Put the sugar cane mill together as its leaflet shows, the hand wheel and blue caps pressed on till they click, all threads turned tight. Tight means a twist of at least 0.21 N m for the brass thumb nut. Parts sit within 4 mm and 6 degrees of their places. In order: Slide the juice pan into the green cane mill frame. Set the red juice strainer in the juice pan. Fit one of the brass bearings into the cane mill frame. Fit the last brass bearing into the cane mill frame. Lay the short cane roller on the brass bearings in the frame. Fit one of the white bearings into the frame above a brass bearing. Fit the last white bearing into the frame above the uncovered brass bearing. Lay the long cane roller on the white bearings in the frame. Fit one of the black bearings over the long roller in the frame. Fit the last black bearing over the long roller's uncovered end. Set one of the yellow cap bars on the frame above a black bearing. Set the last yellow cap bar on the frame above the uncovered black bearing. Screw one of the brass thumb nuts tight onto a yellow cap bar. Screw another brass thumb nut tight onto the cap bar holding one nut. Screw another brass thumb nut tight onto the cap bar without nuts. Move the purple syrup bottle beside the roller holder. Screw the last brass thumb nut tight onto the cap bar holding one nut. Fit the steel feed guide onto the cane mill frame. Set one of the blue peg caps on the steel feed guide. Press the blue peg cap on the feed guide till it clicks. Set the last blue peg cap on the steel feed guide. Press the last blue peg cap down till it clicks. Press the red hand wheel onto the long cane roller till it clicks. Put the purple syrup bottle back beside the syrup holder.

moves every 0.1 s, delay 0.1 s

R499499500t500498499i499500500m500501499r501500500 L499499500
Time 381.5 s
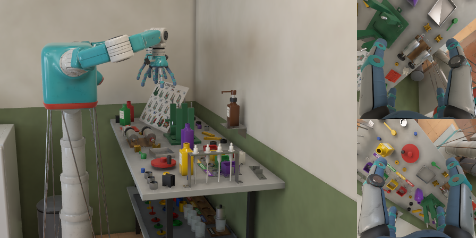C512 R482568765501600501477500597126t500427623i572500623m500572623r428500623e446526702 L470571851500600500524500403126t500573623i573500623m500427623r427500623e436531913

Rt500496498i494500501m500505498r506500501
Rt500496498i476500505r524500505
Ri475500505r525500505
Ri475500503m500501499r525500503
Ri475500500r525500500
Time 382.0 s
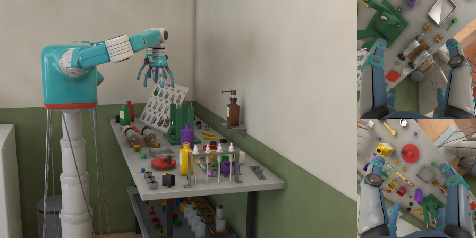C512 R482568765500600501477500597126t500423621i552500628m500577621r448500628e447526702 L470571851500600500524500403126t500573623i573500623m500427623r427500623e436532913

Ri475500498r525500498
Ri476500496r524500496
Ri480500496r520500496
hold
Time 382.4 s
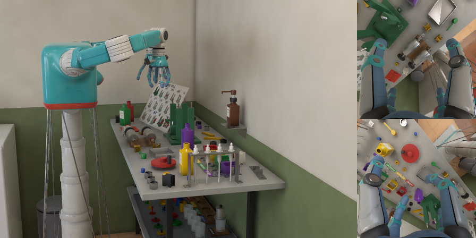C512 R482568765500600501477500597126t500423621i525500626m500577621r475500626e447526702 L470571851500600500524500403126t500573623i573500623m500427623r427500623e436532913

Ri493500498r507500498
hold
hold
hold
hold
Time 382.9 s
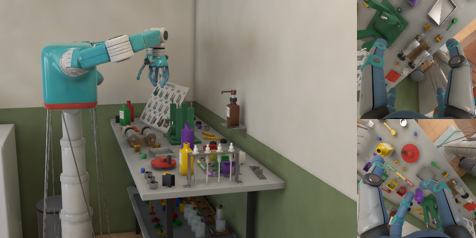C512 R482568765500600501477500597126t500423621i515500623m500577621r485500623e447526702 L470571851500600500524500403126t500573623i573500623m500427623r427500623e436532913

hold
R498497499
hold
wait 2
R499507504500499500500 L494497508e496493510
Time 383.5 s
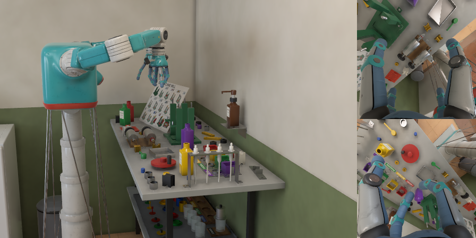C512 R482568765501600501477500597126t500423621i515500623m500577621r485500623e446526702 L469571851500600500523500403126t500573623i573500623m500427623r427500623e436532913

R499518510500498500500 L487495518e491488522
R499533517500496500500 L478491533e485488535
R500544522500495500500 L471490544e479494545
R500551525500494500500 L468489550
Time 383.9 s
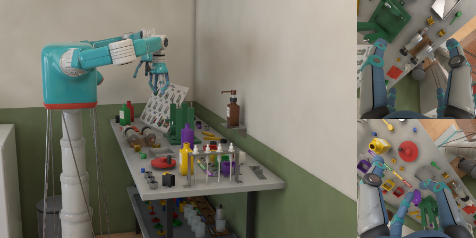C512 R482581771500600500472500596126t500423621i515500623m500577621r485500623e451531705 L462568863501600500523500403126t500573623i573500623m500427623r427500623e430527928

R500555527500494500500 L466488552
R500555527500494499500 L466488552
R499556526500494499500 L465488552
R500554526500494500500 L466488551
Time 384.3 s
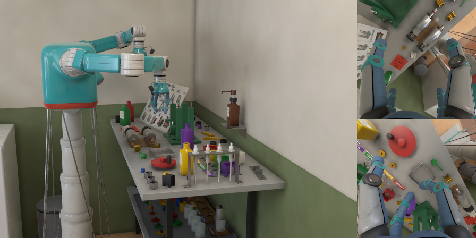C512 R483606783500600500463500593126t500423621i515500623m500577621r485500623e459545714 L447564886501600500523500403126t500573623i573500623m500427623r427500623e414526949

R500555527500493500500 L466487552
R500554526500493499500 L467488552
R500554526500494499500e508532529 L466488552
R500552525501494500500e506529530 L467488550
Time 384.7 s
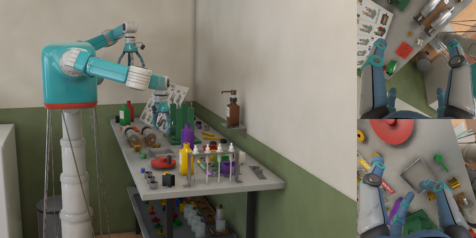C512 R483630795500600500454500589126t500423621i515500623m500577621r485500623e464560727 L433559909501600500523500403126t500573623i573500623m500427623r427500623e389524964

R499548523501494500500e502529527 L469489546
R500537518500496499500 L477491535
R500525512500498499500 L484494523
R500511506 L492496511
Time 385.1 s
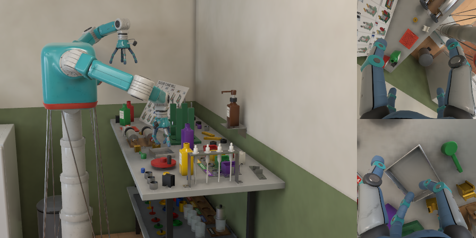C512 R483647803500600500448500586126t500423621i515500623m500577621r485500623e464570737 L422556925501600500523500403126t500573623i573500623m500427623r427500623e367521968

R499503501500499500500
L500499500
L500499500
hold
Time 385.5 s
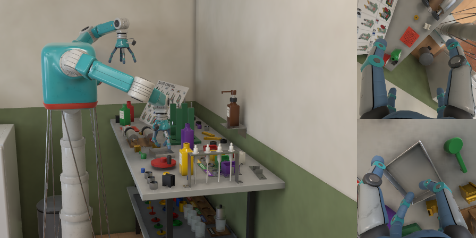C512 R483648803500600500447500585126t500423621i515500623m500577621r485500623e464571737 L422555926500600500523500403126t500573623i573500623m500427623r427500623e366520968

R501502498
R502507496
R501514496
R500518498
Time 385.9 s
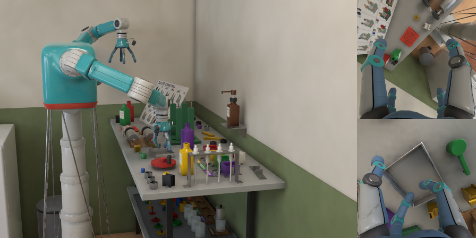C512 R484652802500600500448500585126t500423621i515500623m500577621r485500623e463573737 L422555926500600500523500403126t500573623i573500623m500427623r427500623e366520968

R499516499
R499511500
R500506500
hold
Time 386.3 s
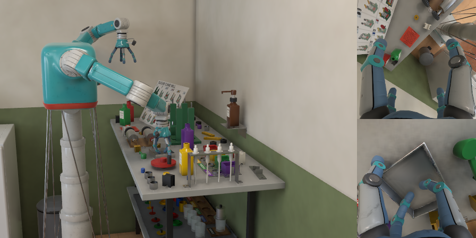C512 R484658802500600500448500585126t500423621i515500623m500577621r485500623e462576738 L422555926500600500523500403126t500573623i573500623m500427623r427500623e366520968

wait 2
Rt500514502i495500500m500490502r505500500
Rt500516502
Rt500516502i495500500r505500500
Rt500506501i494500500m500496501r506500500
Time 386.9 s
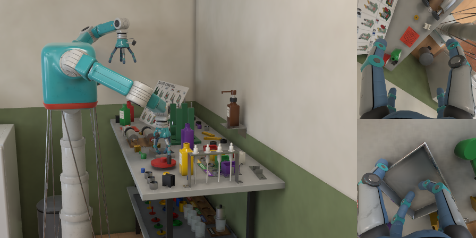C512 R484658802500600500448500585121t500435623i512500624m500569622r488500624e462576738 L422555926500600500523500403126t500573623i573500623m500427623r427500623e366520968

Ri494500500m500498501r506500500
Rt500502500i494500499r506500499
Rt500507501i497500499m500496502r503500499
Rt500527499i479500484m500468504r521500484
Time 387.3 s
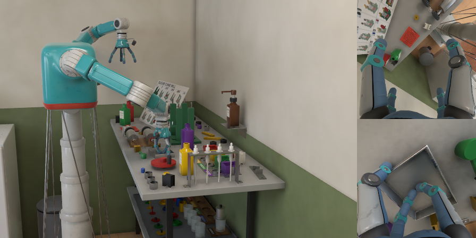C512 R484658802500600500448500585121t500437623i506500623m500571622r494500623e462576738 L422555926500600500523500403126t500573623i573500623m500427623r427500623e366520968

Rt500544494i465500464m500441497r535500464
Rt500553485i460500446m500423483r540500446
Rt500551486i461500449m500422483r539500449
Rm500422482
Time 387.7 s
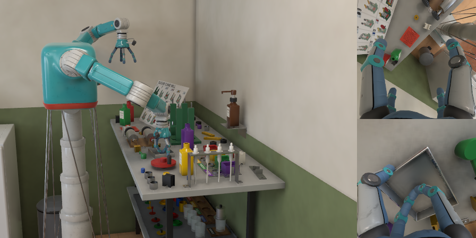C512 R484658802500600500448500585115t500443623i503500621m500571622r497500621e462576738 L422555926500600500523500403126t500573623i573500623m500427623r427500623e366520968

Rt500549486i462500450m500424484r538500450
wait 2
R499493499
R499488499
R500481500
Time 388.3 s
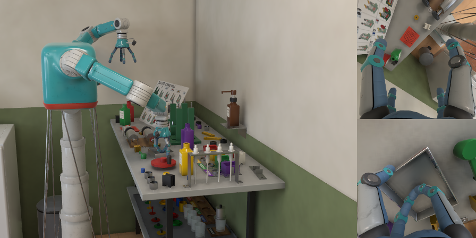C512 R484656802500600500447500585115t500443623i503500621m500571622r497500621e463575738 L422555926500600500523500403126t500573623i573500623m500427623r427500623e366520968

R500477500
R500479500
R499485500
R499491500
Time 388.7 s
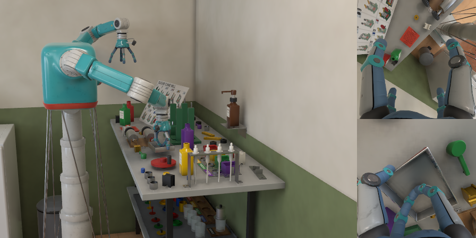C512 R484648802500600500448500585115t500443623i503500621m500571622r497500621e464571736 L422555926500600500523500403126t500573623i573500623m500427623r427500623e366520968

hold
hold
hold
R496492493
R492483484
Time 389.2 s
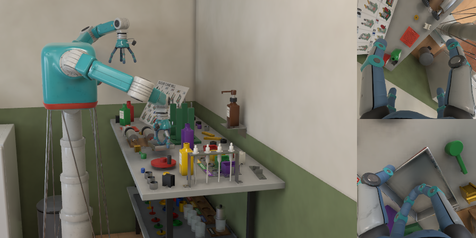C512 R484647802500600500448500585115t500443623i503500621m500571622r497500621e464570735 L422555926500600500523500403126t500573623i573500623m500427623r427500623e366521968

R487470472
R482461463
R479456458
R479455457
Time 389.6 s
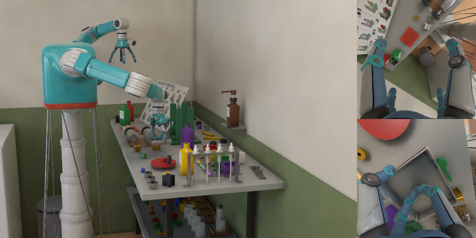C512 R478634788501600500448500585115t500443623i503500621m500571622r497500621e459559718 L422555926500600500523500403126t500573623i573500623m500427623r427500623e366520968

R480456457e477461458
R481458460
R484467469
R489478479
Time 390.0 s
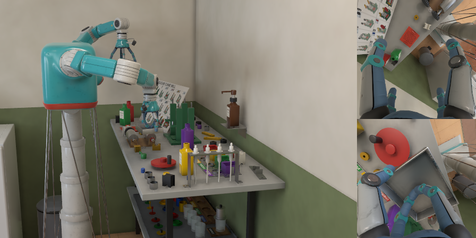C512 R470616771501600500448500585115t500443623i503500621m500571622r497500621e449544702 L422555925500600500523500403126t500573623i573500623m500427623r427500623e366521968

R495489490
hold
hold
hold
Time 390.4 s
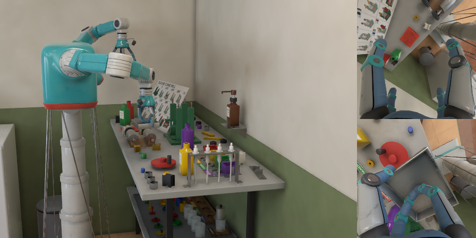C512 R468613767500600500448500585115t500443623i503500621m500571622r497500621e446542699 L422555926500600500523500403126t500573623i573500623m500427623r427500623e366521968

R499498500
hold
B503500504
B512500517
R501499501 B523501536
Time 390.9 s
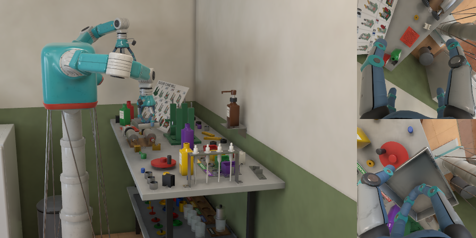C512 R469612767500600500447500585115t500443623i503500621m500571622r497500621e450542701 L422555926501600500524500403126t500573623i573500623m500427623r427500623e366521968

L502500502 B532501552
R503499503500499501500 B538502562
B540502565
L499499499 B537504556
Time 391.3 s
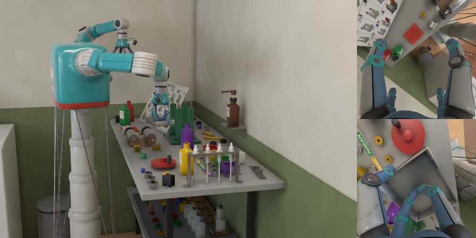C512 R491612788500600500434500575115t500443623i503500621m500571622r497500621e486542722 L419555937500600500539500408126t500573623i573500623m500427623r427500623e355520969

L500500501 B529505537
R498498500 B518507515
R497498496500501499500 L498498498
hold
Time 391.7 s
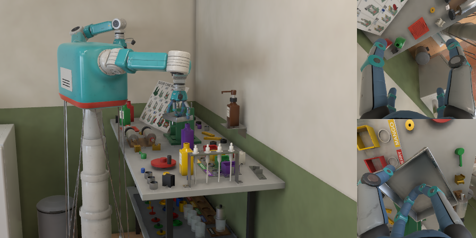C512 R505613804500600500426500568115t500443623i503500621m500571622r497500621e502542733 L418556945500600500549500413126t500573623i573500623m500427623r427500623e352520969

R496497497
hold
hold
hold
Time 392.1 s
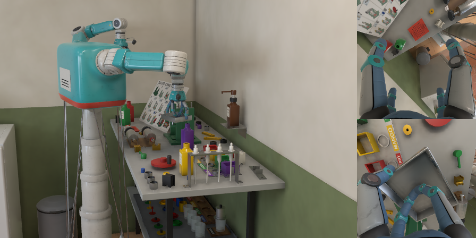C512 R503612803500600500427500568115t500443623i503500621m500571622r497500621e501542732 L418556944500600500548500412126t500573623i573500623m500427623r427500623e353521970

hold
hold
hold
hold
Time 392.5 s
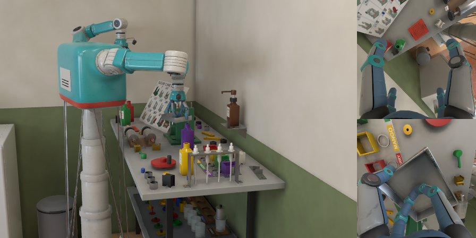C512 R503612802500600500427500568115t500443623i503500621m500571622r497500621e501542732 L418555944500600500548500412126t500573623i573500623m500427623r427500623e352521970

R500489500 B500500500
R499478499
R498463499
R500450500
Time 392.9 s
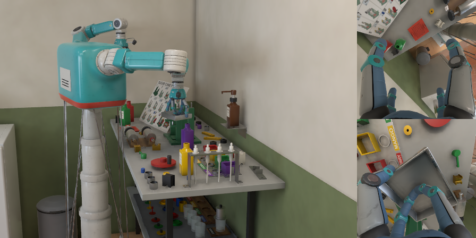C512 R503606802500600500427500568115t500443623i503500621m500571622r497500621e499538731 L417555943500600500548500412126t500573623i573500623m500427623r427500623e352521969

R501444501
R500442501
R499444504500503500500
R499450511500508500500
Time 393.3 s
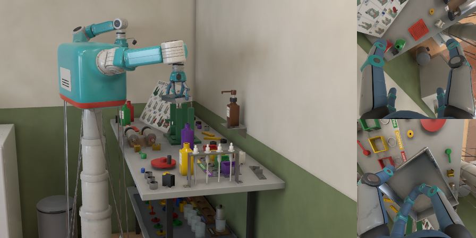C512 R503583803500600500427500569115t500443623i503500621m500571622r497500621e498528731 L418555944500600500548500412126t500573623i573500623m500427623r427500623e352521969

R501465526500519500500
R502479542500530500500e521492542
R502491553500537501500
R502496559500542500500
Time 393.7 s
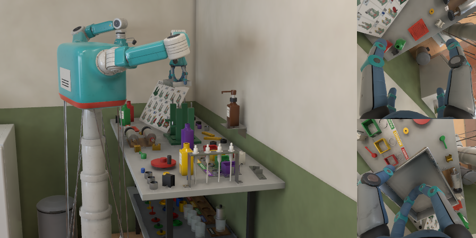C512 R504570816500600500454500589115t500443623i503500621m500571622r497500621e506524747 L418555944500600500548500412126t500573623i573500623m500427623r427500623e352521970

R501499561500544500500
R501499560501544500500
R501499560501544500500
R501498560501544500500
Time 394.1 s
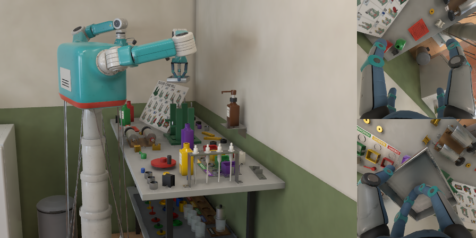C512 R505570843499600500517500598115t500443623i503500621m500571622r497500621e511524774 L418556944500600500548500412126t500573623i573500623m500427623r427500623e352521969

R501498560500544500500
R501499559500543500500e489495557
R501503555501540500500e486497553
R501509550501536500500
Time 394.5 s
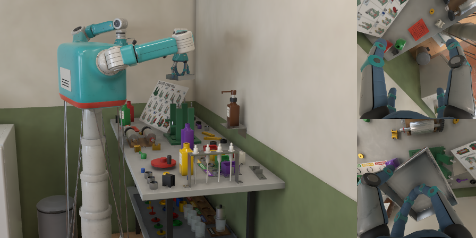C512 R506571871499600501577501563115t500443623i503500621m500571622r497500621e506523798 L418556944500600500548500412126t500573623i573500623m500427623r427500623e352521970

R501524535501526500500
R501539519501515500500
R501550506501507500500
R500556501
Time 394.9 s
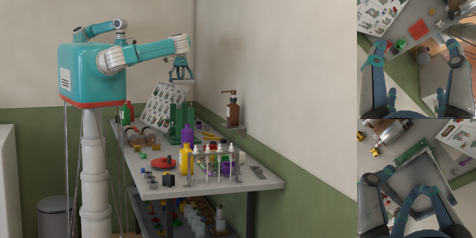C512 R506583882498600502591501541115t500443623i503500621m500571622r497500621e504531809 L418556944500600500548500412126t500573623i573500623m500427623r427500623e352521970

R498558499e502529502
R498558499
R499558499
R499558499
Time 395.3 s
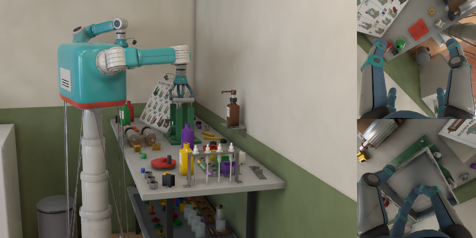C512 R506613882498600502592501540115t500443623i503500621m500571622r497500621e504545810 L418556944500600500548500412126t500573623i573500623m500427623r427500623e352521969

R499558499
R499557499e491533507
R498556500e487532510
R499550500500500499500e485531510
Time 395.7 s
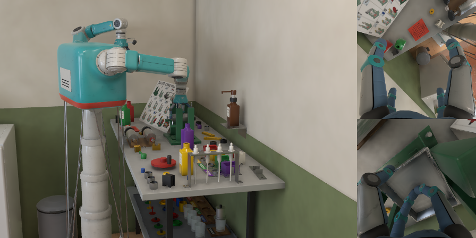C512 R506636882498600502592501540115t500443623i503500621m500571622r497500621e500560813 L418556944500600500548500412126t500573623i573500623m500427623r427500623e352521970

R499538499e487525508
R499525499e491517505
R500511499
R499502499
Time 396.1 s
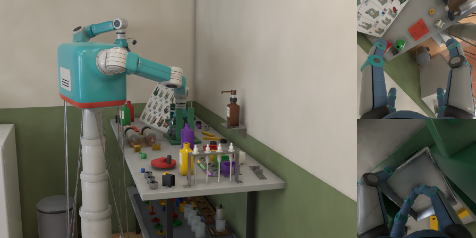C512 R506651882499600502592500540115t500443623i503500621m500571622r497500621e495568816 L418556944500600500548500412126t500573623i573500623m500427623r427500623e352521969

hold
hold
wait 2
R500497500
hold
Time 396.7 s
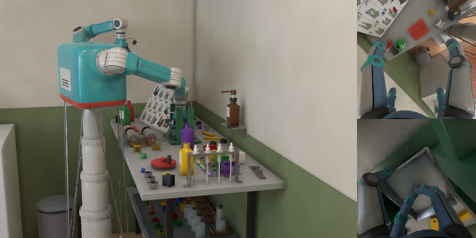C512 R506651882499600502592500540115t500443623i503500621m500571622r497500621e496568815 L418556944500600500548500412126t500573623i573500623m500427623r427500623e352521969

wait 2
R499499498
R499501497
R500502495500500499500
R499503495
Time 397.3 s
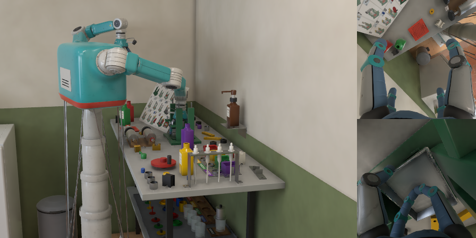C512 R506652881499600502592500540115t500443623i503500621m500571622r497500621e496569815 L418556944500600500548500412126t500573623i573500623m500427623r427500623e352521970

R499504496500500499500
R499506497
R499508498
R499510498
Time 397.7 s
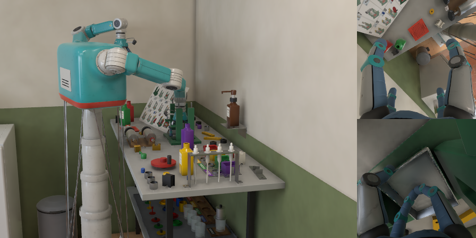C512 R506653880501600502592498540115t500443623i503500621m500571622r497500621e496569814 L417555944500600500548500412126t500573623i573500623m500427623r427500623e352521970

R499510498
Rt500550485
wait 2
Rt500514502m500469505
Rt500493501m500518491
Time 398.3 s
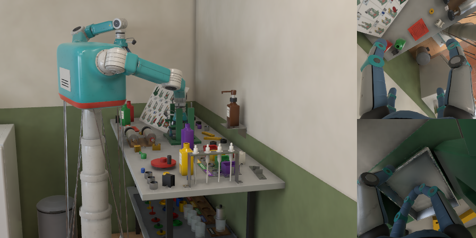C512 R506654880501600503592498540115t500443622i503500621m500571622r497500621e496570814 L417555943500600500548500412126t500573623i573500623m500427623r427500623e352521969

Rt500495502m500521489
R499506498t500497502
Rt500496501m500511493
Rt500493500m500497502
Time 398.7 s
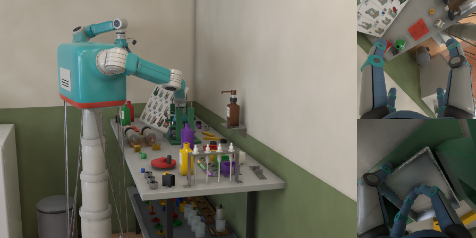C512 R506655880501600502592498540126t500437624i503500620m500589613r497500620e496570814 L417555944500600500548500412126t500573623i573500623m500427623r427500623e352521969

Rt500490499m500492506
Rt500489497m500491506
Rt500490497
Rt500496499m500497503
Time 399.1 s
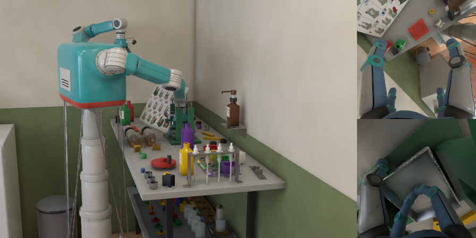C512 R506655880501600502592498540126t500426622i503500620m500583617r497500620e496570814 L417555944500600500548500412126t500573623i573500623m500427623r427500623e352521970

hold
Rt500502501m500499501
R499505498t500502501
R499499498
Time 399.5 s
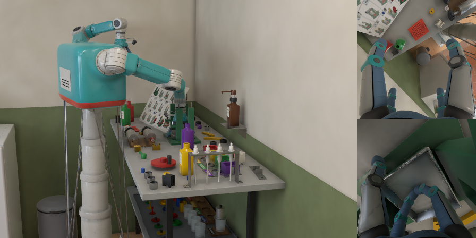C512 R506655880501600502592498540126t500423622i503500620m500581619r497500620e496570814 L417555944500600500548500412126t500573623i573500623m500427623r427500623e352521970

R499491498
R499484499
R499482500
R499488500
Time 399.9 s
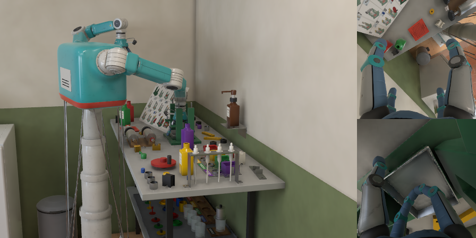C512 R506651880500600502592499540126t500424622i503500620m500581619r497500620e498567813 L418555944500600500548500412126t500573623i573500623m500427623r427500623e352521970

hold
hold
R500499499
hold
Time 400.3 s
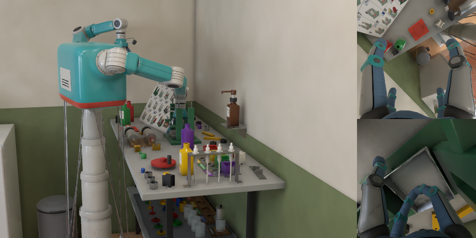C512 R506649880500600502592499540126t500424622i503500620m500581619r497500620e498567813 L418555944500600500548500412126t500573623i573500623m500427623r427500623e352521970

hold
hold
hold
R499499499
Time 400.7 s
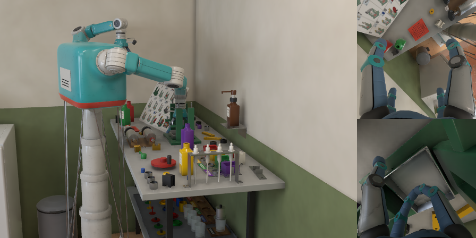C512 R506649880500600502592499540126t500424622i503500620m500581619r497500620e498567813 L418555944500600500548500412126t500573623i573500623m500427623r427500623e352521970

hold
hold
hold
R502503500
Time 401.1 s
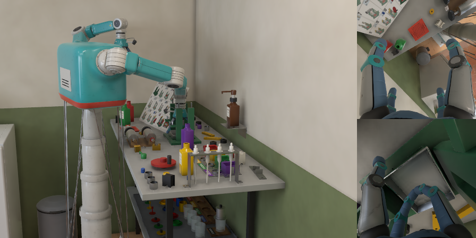C512 R506649880500600502592499540126t500424622i503500620m500581619r497500620e498567812 L418555944500600500548500412126t500573623i573500623m500427623r427500623e352521970

R504507501
R504508502
R503506502
R502503501
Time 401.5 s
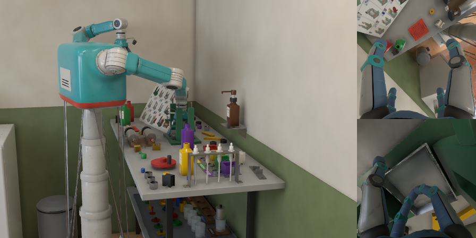C512 R508652880500600502592499540126t500424622i503500620m500581619r497500620e496569814 L418555944500600500548500412126t500573623i573500623m500427623r427500623e352521970

hold
hold
Rt500507501i471500473m500488504r529500473
Rt500508501i501500503m500487504r499500503
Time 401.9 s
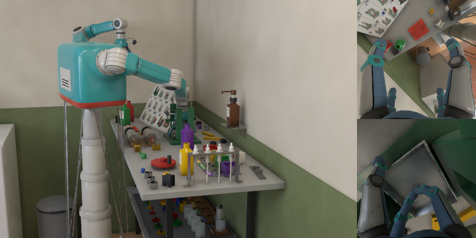C512 R508653881500600502592499540126t500424622i503500620m500581619r497500620e496570815 L418555944500600500548500412126t500573623i573500623m500427623r427500623e352521970

Ri502500503m500488504r498500503
Rt500507500m500492502
Rm500494501
Rm500495500
